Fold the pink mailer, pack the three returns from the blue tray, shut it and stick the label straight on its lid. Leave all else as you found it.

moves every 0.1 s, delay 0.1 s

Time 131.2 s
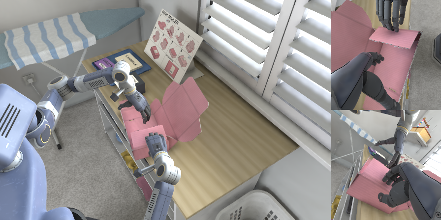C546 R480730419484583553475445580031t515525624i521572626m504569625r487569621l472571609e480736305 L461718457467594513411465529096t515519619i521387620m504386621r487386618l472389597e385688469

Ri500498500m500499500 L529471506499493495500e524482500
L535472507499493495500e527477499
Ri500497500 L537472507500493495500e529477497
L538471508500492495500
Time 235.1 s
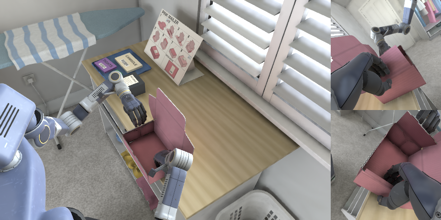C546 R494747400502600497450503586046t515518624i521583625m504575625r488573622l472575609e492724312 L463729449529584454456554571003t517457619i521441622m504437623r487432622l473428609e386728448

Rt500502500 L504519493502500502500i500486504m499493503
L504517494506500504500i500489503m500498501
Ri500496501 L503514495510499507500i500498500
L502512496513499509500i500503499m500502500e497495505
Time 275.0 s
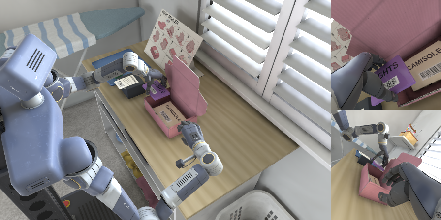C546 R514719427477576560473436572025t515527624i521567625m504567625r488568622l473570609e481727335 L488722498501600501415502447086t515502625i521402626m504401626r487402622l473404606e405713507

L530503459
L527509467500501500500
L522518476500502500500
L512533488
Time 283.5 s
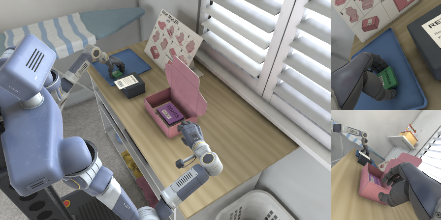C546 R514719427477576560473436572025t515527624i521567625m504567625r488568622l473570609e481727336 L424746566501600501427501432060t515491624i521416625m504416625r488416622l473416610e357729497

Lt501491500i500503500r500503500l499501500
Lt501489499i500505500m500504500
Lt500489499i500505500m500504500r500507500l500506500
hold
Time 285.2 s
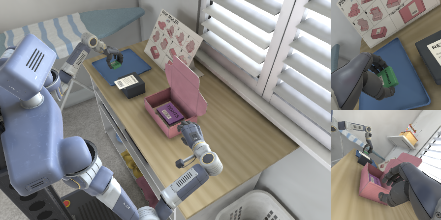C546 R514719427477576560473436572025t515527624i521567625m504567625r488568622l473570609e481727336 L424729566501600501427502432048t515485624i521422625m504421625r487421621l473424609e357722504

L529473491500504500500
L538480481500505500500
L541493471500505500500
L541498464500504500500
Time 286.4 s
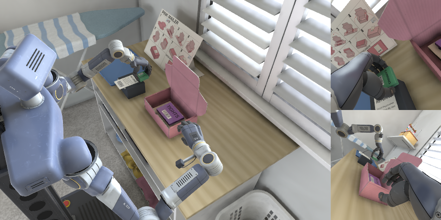C546 R514719427477576560473436572025t515527624i521567625m504567625r488568622l473570609e481727336 L470722524502600501417502445048t515485624i521422625m504421625r487421621l473424609e385717511

L532500457500501500500
L531500456
L531500456500501500500
L531501456e536492491
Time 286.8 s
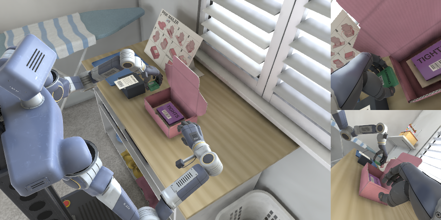C546 R514719427477576560473436572025t515527624i521567625m504567625r488568622l473570609e481727336 L485722505501600501416502446048t515485624i521422625m504421625r487421621l473424609e401714509

L531501456500501499500e536491489
L531502456500502499500e536492486
L529507459e532494484
L520523474
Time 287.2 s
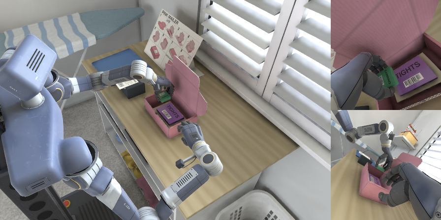C546 R514719427477576560473436572025t515527624i521567625m504567625r488568622l473570609e481727335 L499724485501600501414502448048t515485624i521422625m504421625r487421621l473424609e416710503

L509538491500501500500
L502534499
L499521501t500491499i499504500m500502500r500501500
L498509500t500497500i500501500m500501500r500501500
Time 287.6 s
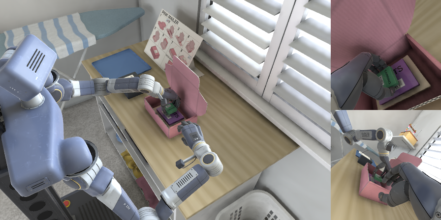C546 R514719427477576560473436572025t515527624i521567625m504567625r488568622l473570609e481727335 L503737480501600501414502449048t515485624i521422625m504421625r487421621l473424609e414717499

Lt500501500i500499500m500499500r500499500l500499500
L499499500t500502500i500498500m500498500r500498500l500497500
Lt500503500i500497500m500496500r500496500l500496500
Lt500504500i500496500m500496500r500495500l500495500
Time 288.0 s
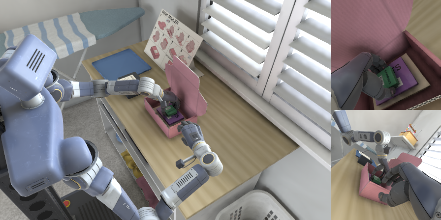C546 R514719427477576560473435572025t515527624i521567625m504567625r488568622l473570609e481727335 L503738480501600501414502449053t515487624i521419625m504419625r487420621l473422610e414717499

Lt500506500i500495500m500496500r500494500l500493500
Lm500497500l500494500
hold
Ll500498500
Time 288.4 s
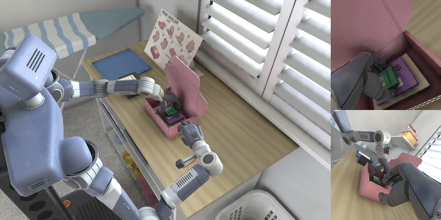C546 R514719427477576560473435572025t515527624i521567625m504567625r488568622l473570609e481727335 L503738480501600501414502449064t515493624i521414625m504414625r487413621l473414610e414717499

Ll500497500
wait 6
L498500501
hold
L499500500
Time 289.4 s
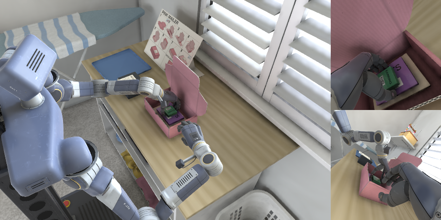C546 R514719427477576560473435572025t515527624i521567625m504567625r488568622l473570609e481727335 L503738480501600501414502449064t515493624i521414625m504414625r487413621l472411609e414717499

hold
L499496499t500496500i500504500m500504500r500504500l500503500
L498476499t500488500i500512500m500512500r500512500l500511500
L497455499500500499500t500488500i500512500m500512500r500512500l500511500e513477507
L498446499t500489500i500512500m500512500r500512500l500510500e516471508
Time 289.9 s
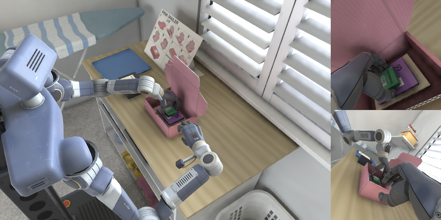C546 R514719427477576560473435572025t515527624i521567625m504567625r488568622l473570609e481727335 L503731480502600501414502449049t515486624i521422625m504422625r487421622l473419610e417712501

R497500503 L499445499501500499500t500490500i500505500m500505500r500505500l500509500e518470505
R490501520 L501446499501500499500t500496500i500505500m500505500r500505500l500504500e519468503
R483501538 L502446500501500498500t500497500i500503500m500503500r500504500l500504500e518466501
R479502546 L504446501t500497499m500501500e517465499
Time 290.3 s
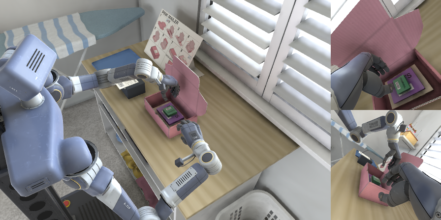C546 R512720433477576560473435572025t515527624i521567625m504567625r488568622l473569609e482728339 L503707480504600503414504449030t515476625i521431625m504431625r487430622l473428610e425698502

R478502546 L505446501500500499500t501487497i500507498m500503499e517462497
R479502545 L507447501501500499500t500496499i500502499m500501500
R479502546 L508451502501500498500t501491498i500505499m500503499
R479502546e508496525 L505470501t499506502i500497502m500499501
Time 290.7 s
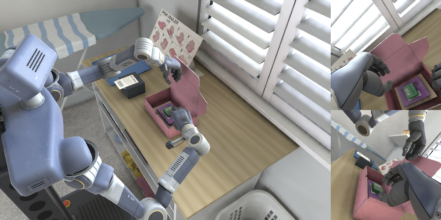C546 R503721454477577560473436572025t515527624i521567625m504567625r488568622l473569609e484728349 L506684480505600504414507449019t516468623i521436624m504433625r487432621l473430610e432682500

R481502542e508494524 Li500497501
R488501526 L499499500
hold
Li500499500
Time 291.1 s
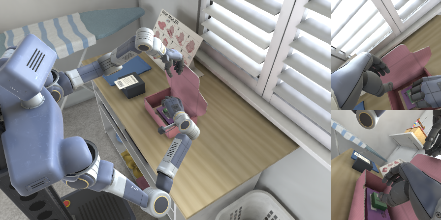C546 R497722469477577560473436572025t515527624i521567625m504567625r488568622l473569609e487726356 L507679481506600503414507449025t515473625i521433625m504433626r487432621l473430610e432680499

hold
R498501500 L500497502
R495511507 L510484511
R491522512 L520472518
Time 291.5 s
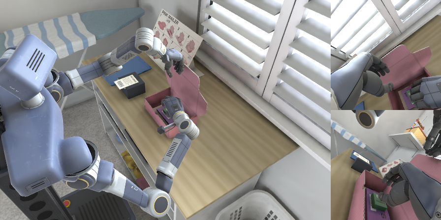C546 R497723469477576560473435572025t515527624i521567625m504567625r488568622l473569609e486727356 L508677481506600504414507449026t515474625i521433625m504433626r487432621l473430610e433677499

R489527511 L527479522501503499500
R489526507 L527494521503505497500
R490517501 L517509513502504497500
R491507497 L505519504
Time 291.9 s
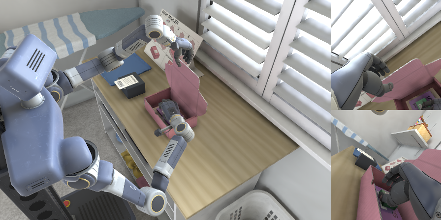C546 R492734473477576560474435572025t515527624i521567625m504567625r488568622l473569609e481732358 L520671490508600505412510453026t515474625i521433625m504433626r487432621l473430610e435673496

R494502497 L499522500e494515507
L498520499e496512505
L499511500
Rt501499500
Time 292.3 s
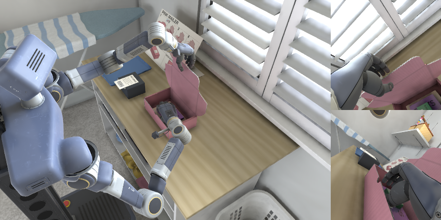C546 R491735472477576560473436572025t514527624i521567625m504567625r488568622l473569609e480733357 L520680491509599505412510454026t515474625i521433625m504433626r487432621l473430610e433678499

R499499499
Lt500494500i500504500m500505500r500504500l500504500
Li500505500m500506500r500505500l500505500
Lt500494500i500505500m500506500r500505500l500506500
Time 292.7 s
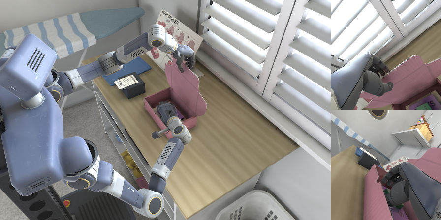C546 R491735472477577560473436572026t515526624i521567625m504567625r488568622l473569609e480733357 L520680491509599505412511454019t515470625i521436625m504437626r487436622l473434610e433678499

Lt500494500i500505500m500506500r500505500l500506500
Lt500495500i500505500m500506500r500505500l500506500
Lt500494500i500505500m500506500r500505500l500506500
Lt500494500i500505500m500506500r500505500l500506500
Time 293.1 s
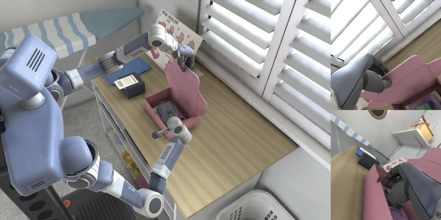C546 R491735472477576560473436572026t515526624i521567625m504567625r488568622l473569609e480733357 L520680491509599505412511454005t515463625i521442626m504444626r487442622l473441610e433678499

Lt500494500i500505500m500506500r500505500l500506499
Lt500498499i500506500m500502499r500505500
Lt501489496i500504498m500504497r500507500l500505500
Lt503472487i499512494m501508495
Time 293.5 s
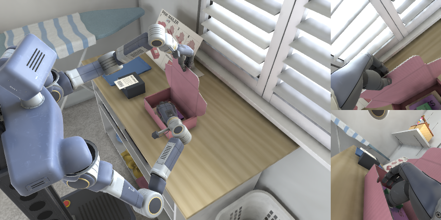C546 R491735472477576560473436572026t515526624i521567625m504567625r488568622l473569609e480733357 L520680491509599505412511454000t515461625i521447626m504447626r487448622l472447609e433678499

Lt506458476i498519490m501511494r501506497l501503499
Lt507455472i498521489m501512494r502509496l502503499
hold
L498499499501499499500r502507497
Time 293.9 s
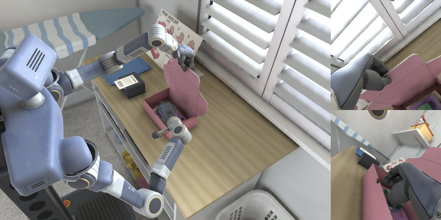C546 R491735472477576560473436572026t515526624i521567625m504567625r488568622l473569609e480733357 L520680491509599505412510454000t515459624i521447625m503448625r487450622l473449609e433678499

L493500495505499493500t506457473r502508496
L487501492508500487500i498522488l501502499
L484502491509500485500
L484503491509499484500
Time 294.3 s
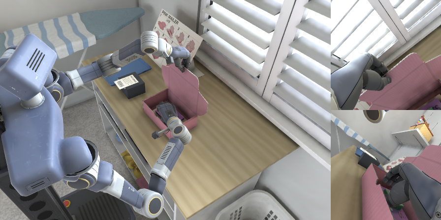C546 R491735472477576560473435572026t515526624i521567625m504567625r488568622l473569609e480733357 L516680488525596515415529456000t515459624i521446625m503448625r487450622l472450609e428686503

L484504491509499484500
Rt500501500 L484505492509499484500
L484507492509499484500e480524507
L484509492509499484500
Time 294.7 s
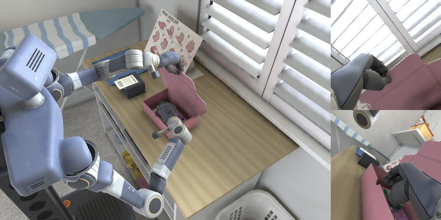C546 R491735472477576560473435572025t515527624i521567625m504567625r488568622l473569609e480733357 L511681485547584528425555462000t516458624i521446625m503448625r487450622l472449609e420697507

L485511493509499485500
L487513494509499485500
Rt501499500 L489516496509499484500
L490519498508499484500t505459475l501504498e473532497
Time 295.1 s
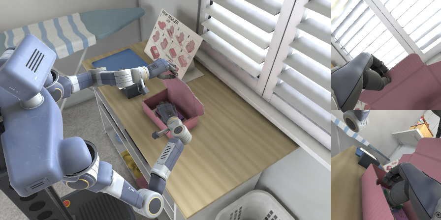C546 R491735472477576560473435572025t514527624i521567625m504567625r488568622l473569609e480733357 L505684481566565539441576473000t516458624i521445625m503448625r487449622l472448610e411709507

L492523499508499485500e472531494
L493527500508498485500t503468483i498519491m502510495r501507497l501503499e472532491
L495530501506498486500t501488496i499506498m501503499r500502499l500500501
L497532502505499490500t500500499i499499500m499499500r500499500l499497501
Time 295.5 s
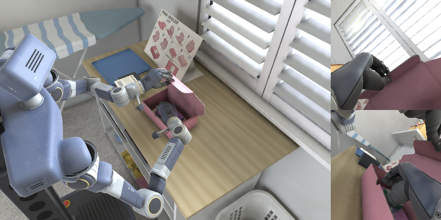C546 R491735472477576560473435572026t515527624i521567625m504567625r488568622l473569609e480733357 L502692479578542546461590483000t516459625i522446625m504447625r487449622l473450609e399721504

L500531503503500495500t500501499i499497500m499498500r500497500l499495501
L503529504t500501499i500497500m499498499r500497500l500495500
L506526507t500500499i500498500m500500499r500498499l500494500
L506521507t500504499i500494500m501499498r501493499l500493500
